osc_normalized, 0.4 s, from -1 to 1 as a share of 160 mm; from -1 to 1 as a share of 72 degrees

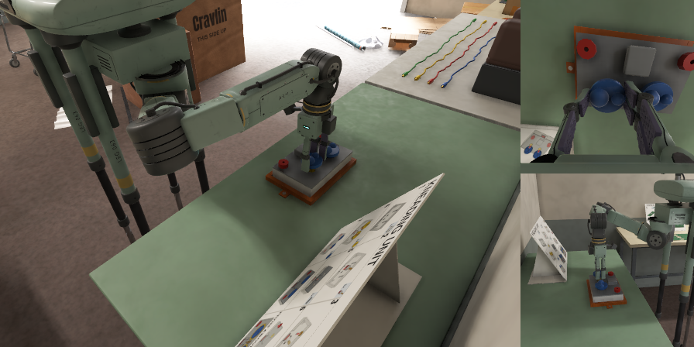R 582 172 84, 0 0 -100, -10 99 0, 53. Base. Camera 943 -399 622, -52 54 -66, 74 67 -3

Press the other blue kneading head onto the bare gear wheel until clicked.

[0.002, 0.004, -0.057, 0.000, 0.000, -0.004, 0.26, 0.000, 0.000, 0.000]
